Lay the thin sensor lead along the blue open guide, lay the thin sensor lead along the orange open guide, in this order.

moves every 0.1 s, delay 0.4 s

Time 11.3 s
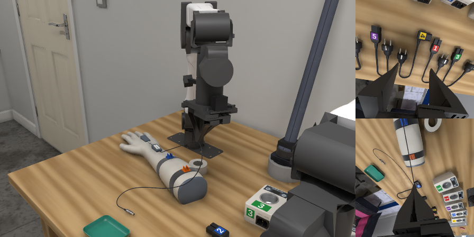C523 R510594432500599488589506545000 L554612343500600502569501428075

hold
hold
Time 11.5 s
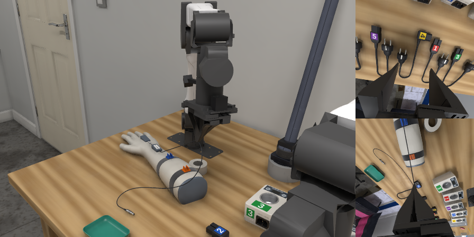C523 R510594432500599488589506545000 L554612343500600502569501428075

hold
hold
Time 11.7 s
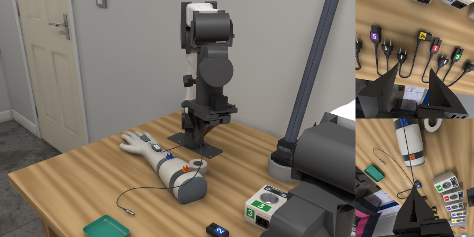C523 R510594432500599488589506545000 L554612343500600502569501428075

hold
hold
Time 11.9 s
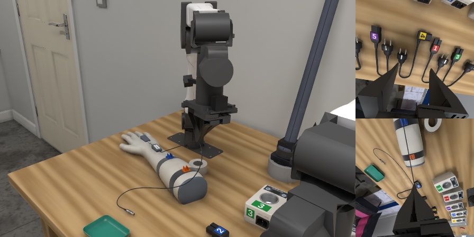C523 R510594432500599488589506545000 L554612343500600502569501428075

hold
R502503487498498500500
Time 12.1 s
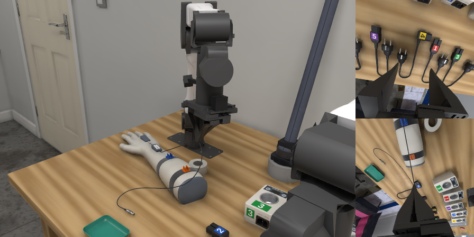C523 R510594432500599488589506545000 L554612343500600502569501428075

R503508483500498500500
R504515478502498500500
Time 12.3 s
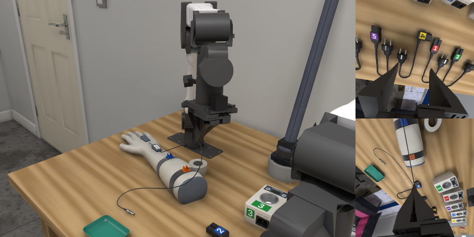C523 R510594432500599488589506545000 L554612343500600502569501428075

R506520474503498500500
R507524474503498500500
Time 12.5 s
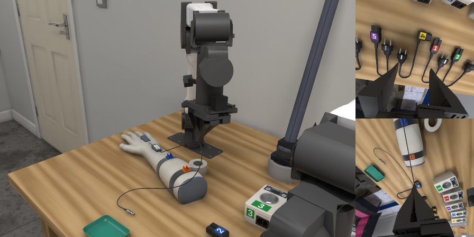C523 R510594432500599488589506545000 L554612343500600502569501428075

R509525475503498499500
R509526477502499499500
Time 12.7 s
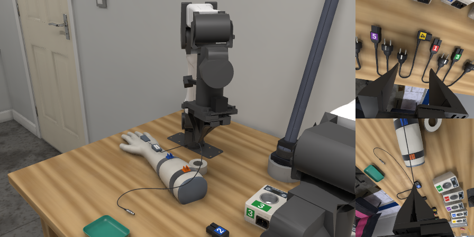C523 R511595431500599489589505545000 L554612343500600502569501428075

R509526477501499499500
R508526478
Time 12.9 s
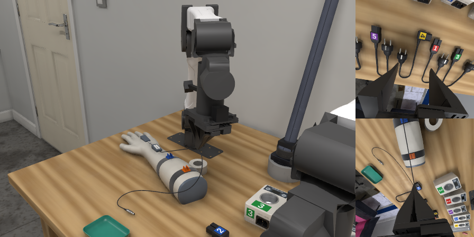C523 R511599429499600494589503545000 L554612343500600502569501428075

R507524480498500499500
R507518483
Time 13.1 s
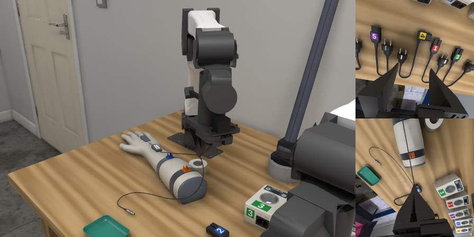C523 R512602428499600498589502546000 L554612343500600502569501428075

R506514484
hold
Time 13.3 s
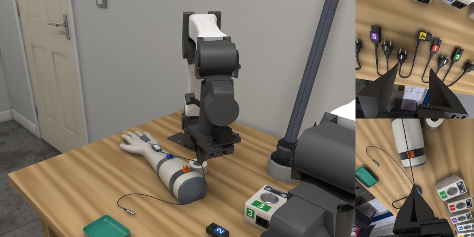C523 R512606426499600501589500546000 L554612343500600502569501428075

hold
hold
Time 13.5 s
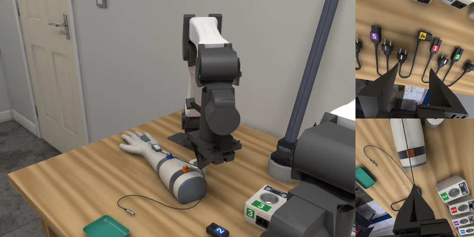C523 R512608425499600503589500547000 L554612343500600502569501428075

hold
hold
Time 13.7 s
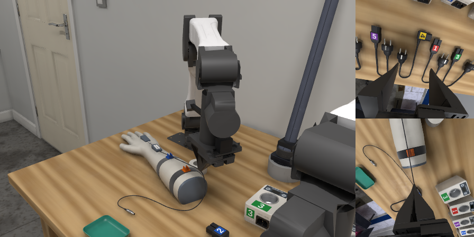C523 R512609425499600503589500546000 L554612343500600502569501428075

hold
hold
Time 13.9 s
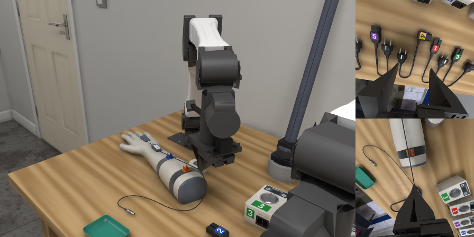C523 R512609425499600503589500546000 L554612343500600502569501428075

hold
hold
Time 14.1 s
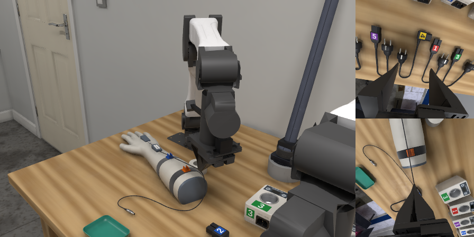C523 R512609425499600503589500546000 L554612343500600502569501428075

hold
hold
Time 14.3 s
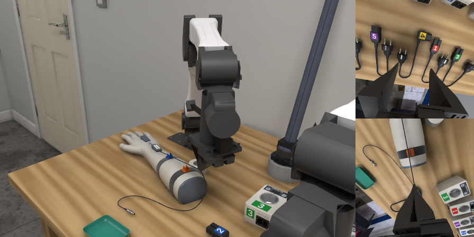C523 R512609425499600503589500546000 L554612343500600502569501428075

hold
hold
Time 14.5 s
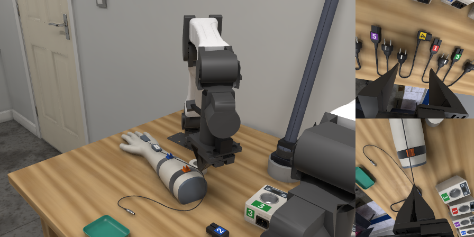C523 R512609425499600503589500546000 L554612343500600502569501428075

hold
hold
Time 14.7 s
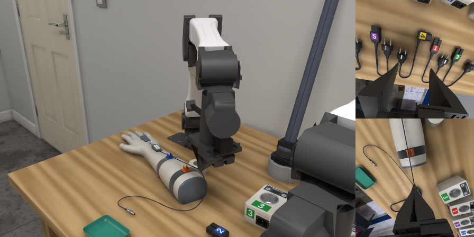C523 R512609425499600503589500546000 L554612343500600502569501428075

hold
hold
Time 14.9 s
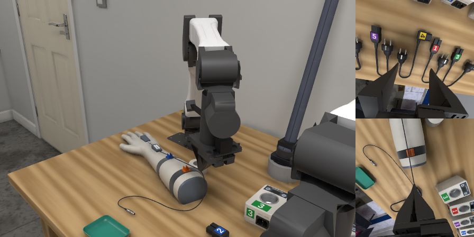C523 R512609425499600503589500546000 L554612343500600502569501428075

hold
hold
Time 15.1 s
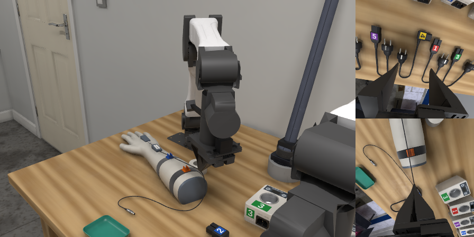C523 R512609425499600503589500546000 L554612343500600502569501428075

hold
hold
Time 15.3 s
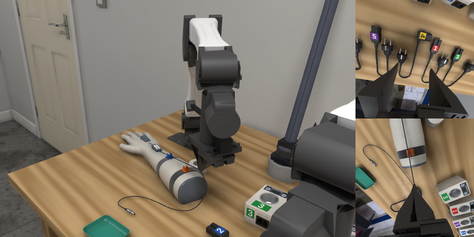C523 R512609425499600503589500546000 L554612343500600502569501428075

hold
hold
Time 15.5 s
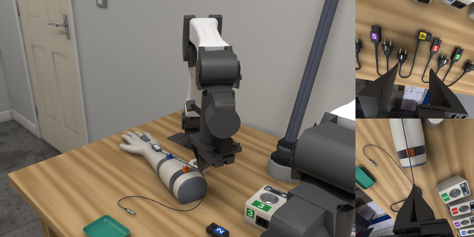C523 R512609425499600503589500546000 L554612343500600502569501428075

hold
hold
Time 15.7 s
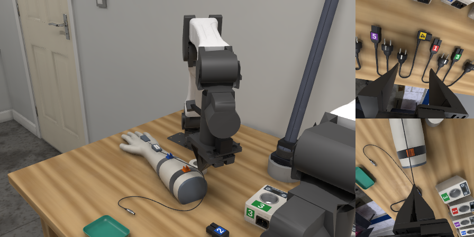C523 R512609425499600503589500546000 L554612343500600502569501428075

hold
hold
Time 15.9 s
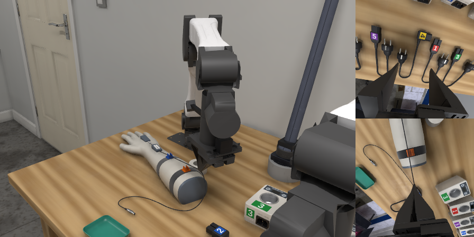C523 R512609425499600503589500546000 L554612343500600502569501428075

hold
hold
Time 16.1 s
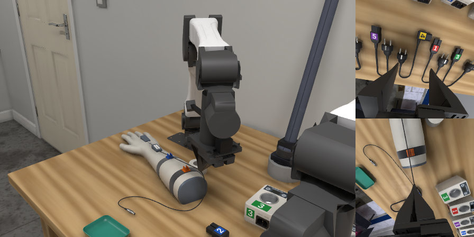C523 R512609425499600503589500546000 L554612343500600502569501428075

hold
hold
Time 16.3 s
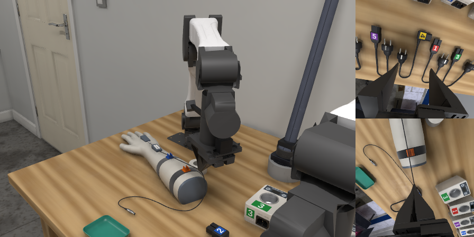C523 R512609425499600503589500546000 L554612343500600502569501428075

hold
hold
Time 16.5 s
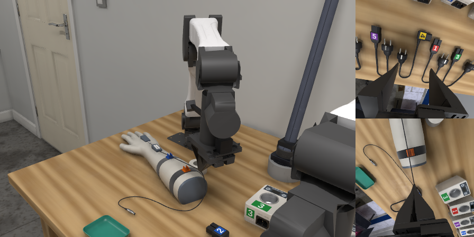C523 R512609425499600503589500546000 L554612343500600502569501428075

hold
hold
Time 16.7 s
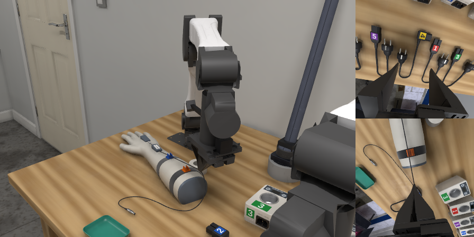C523 R512609425499600503589500546000 L554612343500600502569501428075

hold
hold
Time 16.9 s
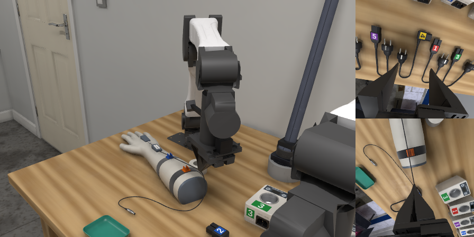C523 R512609425499600503589500546000 L554612343500600502569501428075

hold
hold
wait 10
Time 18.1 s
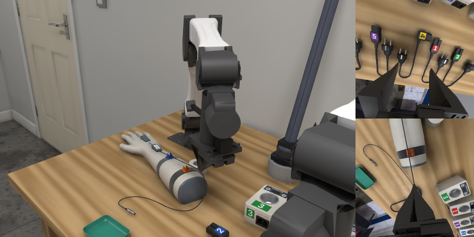C523 R512609425499600503589500546000 L554612343500600502569501428075

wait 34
R508511485
R509515485
R510520484496500499500
R510525484
R508528484
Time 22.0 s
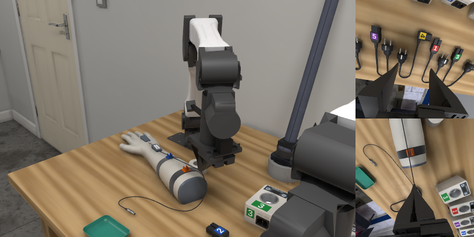C523 R512610425499600503589500546000 L554612343500600502569501428075

R507531485
R506532487
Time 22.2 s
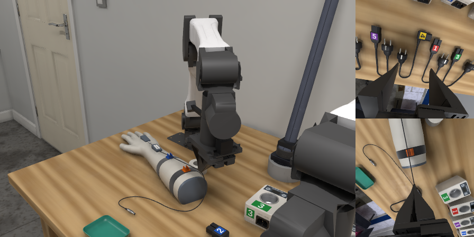C523 R513610425499600503589500546000 L554612343500600502569501428075

R505533489496500499500
R504533492
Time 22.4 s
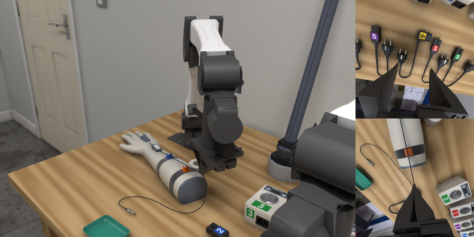C523 R513612425499600504589499547000 L554612343500600502569501428075

R503530494
R503524494
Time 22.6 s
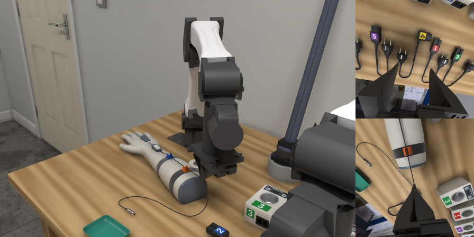C523 R514616424499600503589499547000 L554612343500600502569501428075

hold
hold
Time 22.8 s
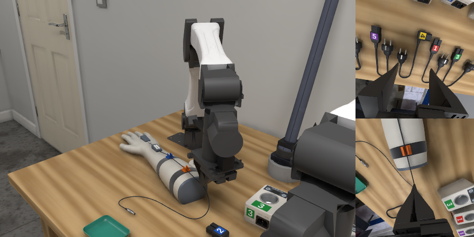C523 R514619424499600503589500547000 L554612343500600502569501428075

R503508489
hold
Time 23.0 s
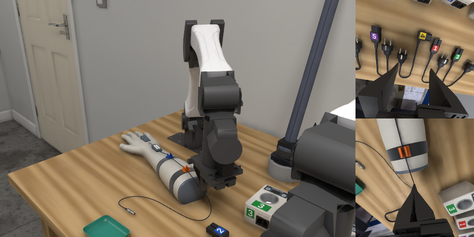C523 R514623425499600503589499547000 L554612343500600502569501428075

hold
hold
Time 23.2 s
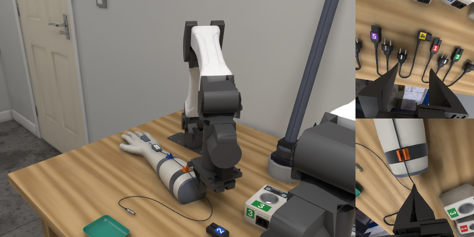C523 R514625426499600504589499547000 L554612343500600502569501428075

hold
hold
hold
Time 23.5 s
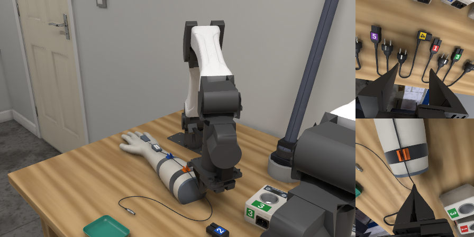C523 R514625426499600504589499547000 L554612343500600502569501428075

hold
hold
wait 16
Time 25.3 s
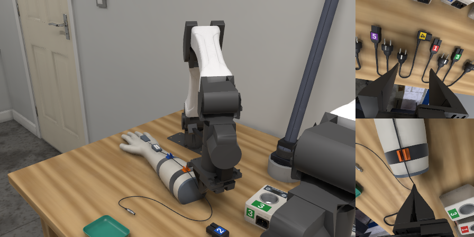C523 R513625426498600504589500547000 L554612343500600502569501428075

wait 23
R504506489495500498525
hold
hold
hold
R503502498500500499503
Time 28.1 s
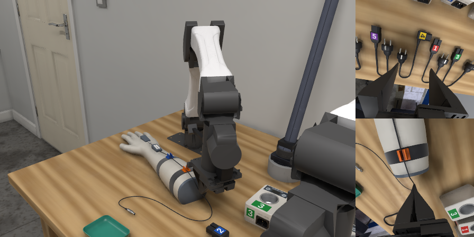C523 R513625426498600504589500547000 L554612343500600502569501428075

R503493499
R504480498500500499504
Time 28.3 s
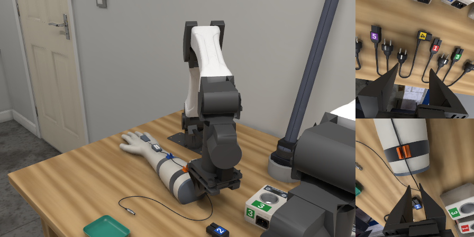C523 R514625424499600501589501547025 L554612343500600502569501428075

R505465495
R507451493499500499505
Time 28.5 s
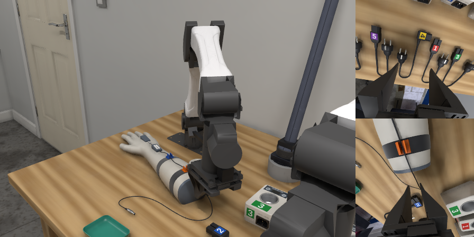C523 R514626423499600500589501547025 L554612343500600502569501428075

R507444494497500499500
R507444500497500499503
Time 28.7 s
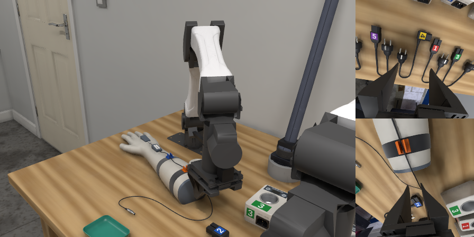C523 R514625423499600500589501547028 L554612343500600502569501428075

R505450506496500499500
R504457509496500499500
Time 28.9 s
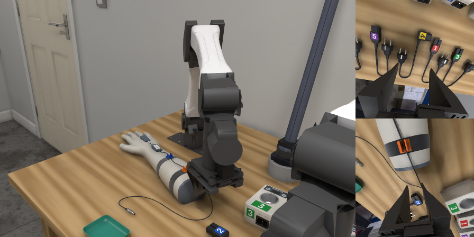C523 R514622422499600499589501547032 L554612343500600502569501428075

R503467509496500499500
hold
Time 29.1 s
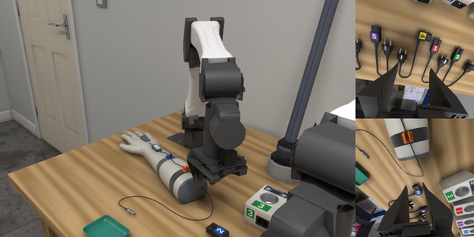C523 R514614418499600494588503547037 L554612343500600502569501428075

hold
hold
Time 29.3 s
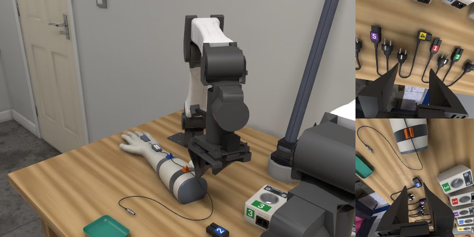C523 R515607417500600491588504547040 L554612343500600502569501428075

hold
hold
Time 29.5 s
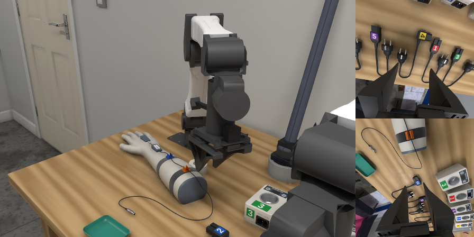C523 R515603418500600490588505547040 L554612343500600502569501428075

hold
hold
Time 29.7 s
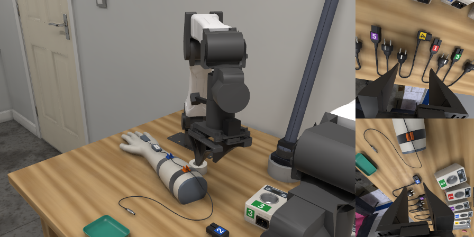C523 R515601419500599489588505547040 L554612343500600502569501428075

hold
hold
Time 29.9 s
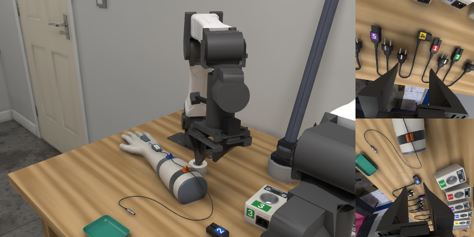C523 R515601419500599490588505547040 L554612343500600502569501428075

hold
hold
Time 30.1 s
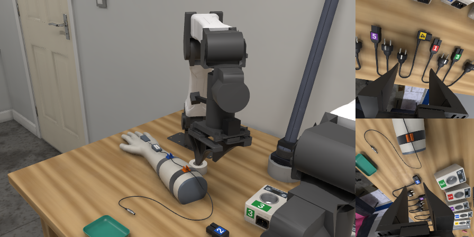C523 R515601419500599490588505547040 L554612343500600502569501428075

hold
hold
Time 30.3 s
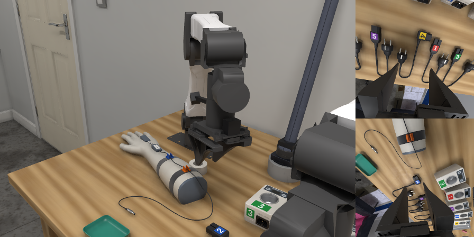C523 R515601419500599490588505547040 L554612343500600502569501428075

hold
hold
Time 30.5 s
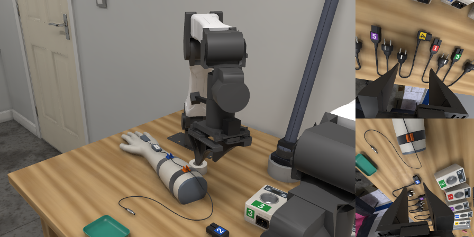C523 R515601419500599490588505547040 L554612343500600502569501428075

done
